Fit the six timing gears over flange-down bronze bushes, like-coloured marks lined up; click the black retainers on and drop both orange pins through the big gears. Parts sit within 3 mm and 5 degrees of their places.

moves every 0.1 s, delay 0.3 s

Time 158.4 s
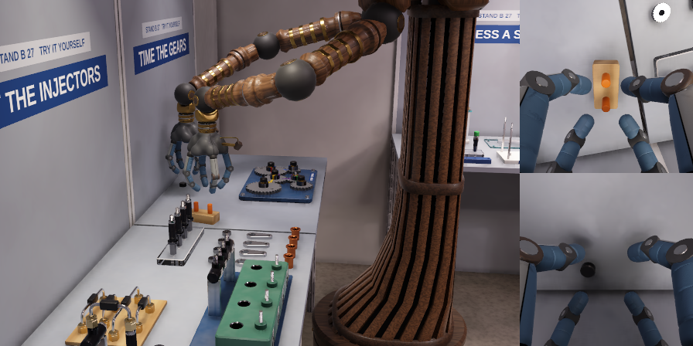C516 R428660817500600500420500440078t500452679i548500679m500549679r451500679e505551877 L455650730500600500537500407056t500538679i538500679m500462679r462500679e522553654

R502504500
R502512501
R502521501
R502528501
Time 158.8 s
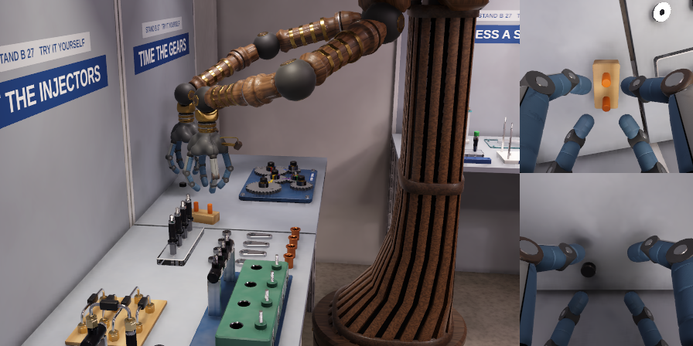C516 R428660817500600500420500440078t500452679i548500679m500549679r451500679e505551877 L455650731500600500537500407056t500538679i538500679m500462679r462500679e522553655

R502528500e502518480
R501521500e502512483
R503510501
R509503500
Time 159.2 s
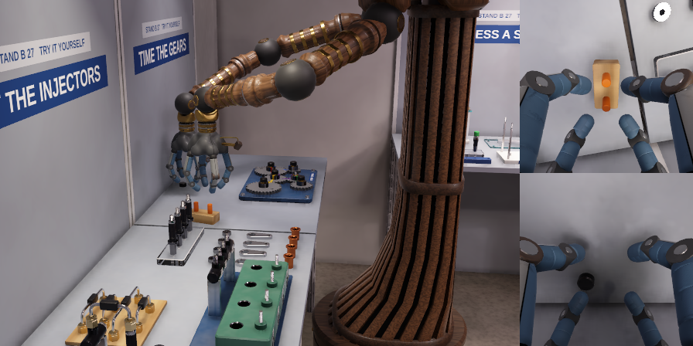C516 R428671817501600500420500440078t500452679i548500679m500549679r451500679e507557874 L455650731500600500537500407056t500538679i538500679m500462679r462500679e522553655

R514503499
R515502499
R511497499
R506489500
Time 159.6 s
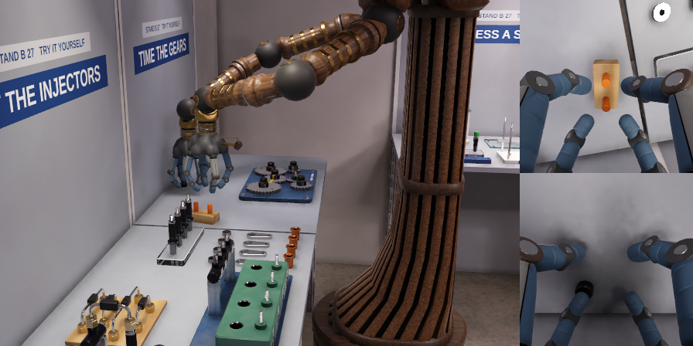C516 R430675817499600501420500440078t500452679i548500679m500549679r451501679e507559872 L455650730500600500537500407056t500538679i538500679m500462679r462500679e522553655

R498480505
R490475515
R486474522e497487504
R485474523
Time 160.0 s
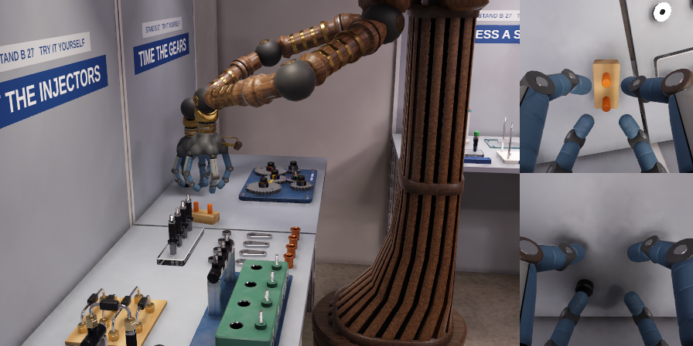C516 R433672817499600500420500440078t500452679i548500679m500549679r451500679e507558876 L455650731500600500537500407056t500538679i538500679m500462679r462500679e522554655

R488479518
R495490509
R500497502
hold
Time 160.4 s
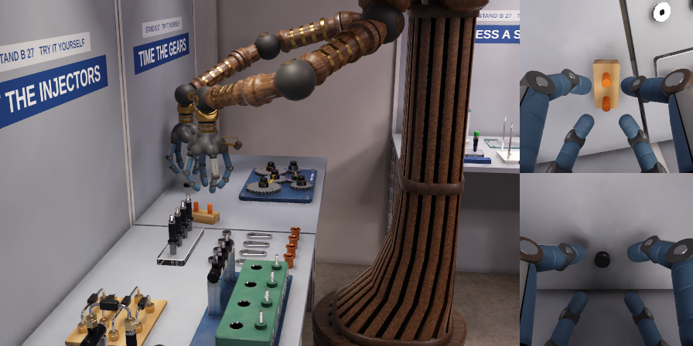C516 R426661825500600500420500440078t500452679i548500679m500549679r451500679e507552881 L455650731500600500537500407056t500538679i538500679m500462679r462500679e522553655

hold
hold
R501510501t500502500i496500500m500497500r504500500
R501521501t500508500i491500500m500492500r509500500
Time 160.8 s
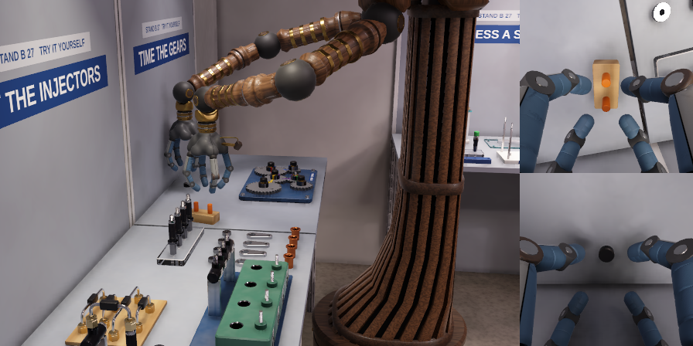C516 R425660826500600500420500440078t500452679i548500679m500549679r451500679e506551882 L455650730500600500537500407056t500538679i538500679m500462679r462500679e522553655

R501531501t500512500i487500500m500488500r513500500
R501535501t500512500i487500500m500488500r513500500e502522476
R502529500t500512500i487500500m500488500r513500500
R501518501t500512500i487500499m500488500r513500499
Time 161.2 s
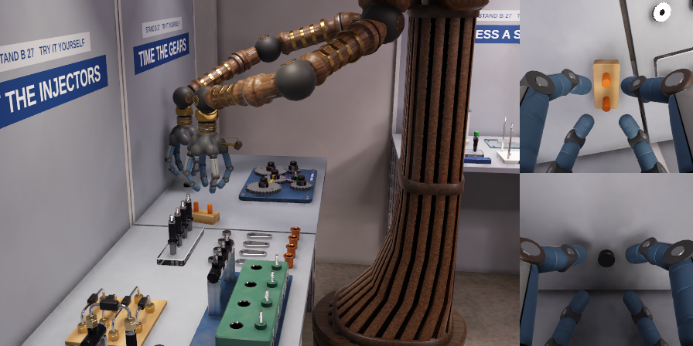C516 R425666826500600500420500440069t500456679i544500679m500545679r456500679e507554879 L455650731500600500537500407056t500538679i538500679m500462679r462500679e522553655

R502508501t500512500i487500499m500488500r514500499
R502502501t500511500i494500500m500487500r508500500
Rt500505500i495500500m500494500r505500500
Rt500503500i496500500m500495500r504500500
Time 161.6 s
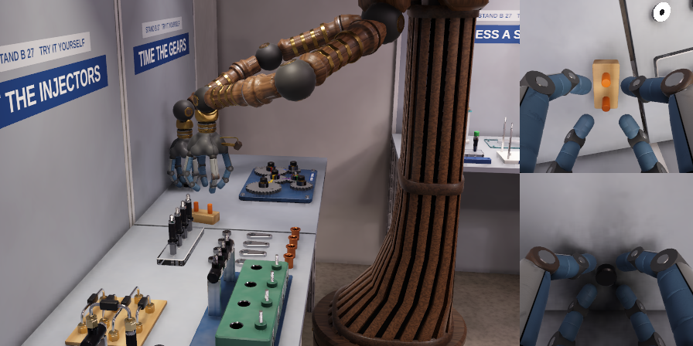C516 R425678826500600500420500440039t500472679i528500679m500530679r471500679e508561873 L455650730500600500537500407056t500538679i538500679m500462679r462500679e522553655

Rt500507496i488500494m500490494r512500494
Rt500514491i479500487m500479487r521500487
R502499501t500519488i473500482m500472482r528500482
R502492501t500523485i467501477m500467477r533500477
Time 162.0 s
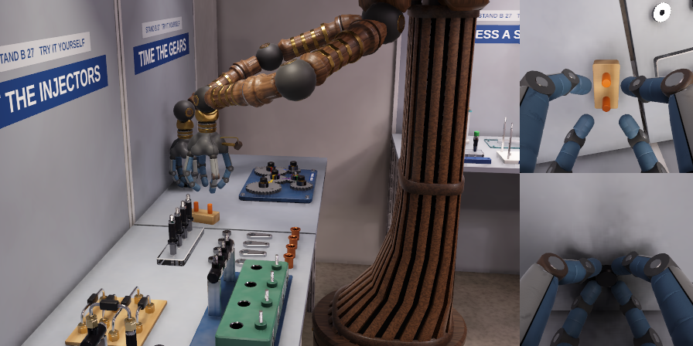C516 R425678826500600500420500440025t500478679i522500679m500523680r478500679e508562873 L455650730500600500537500407056t500538679i538500679m500462679r462500679e522553655

R502482501t500523485i466501477m499467477r533500477
R501467501
R504456500i466501477r533499477e495475515
R519458500e499473527
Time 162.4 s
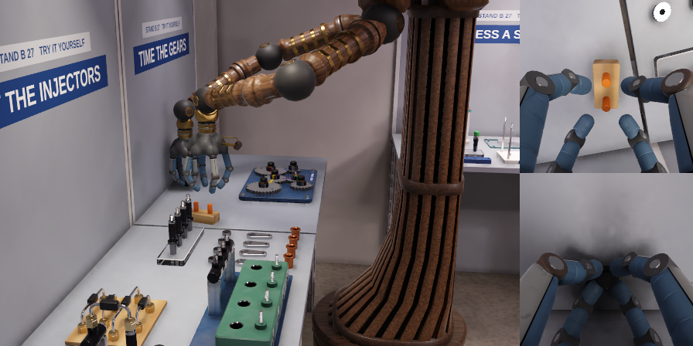C516 R425676826500600500420500440021t500480677i520499678m501521677r480500677e508561873 L455650731500600500537500407056t500538679i538500679m500462679r462500679e522554655

R536467499e504478535
R550481499e508485537
R558493499e511492534
R562500498e512497530
